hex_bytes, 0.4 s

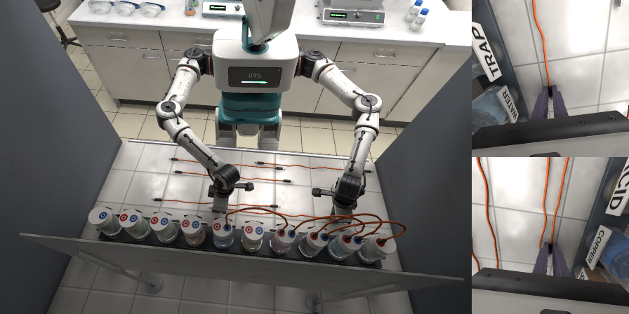R -66 893 357, -18 98 1, -9 0 -100, 11. L 380 893 317, 17 98 -1, 10 0 100, 11. Base. Camera 907, 1 83 55, 100 -1 0

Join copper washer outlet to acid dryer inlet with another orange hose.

7C47C268A7778DA8E1FF181F84067D88E8D2722FF1800800800
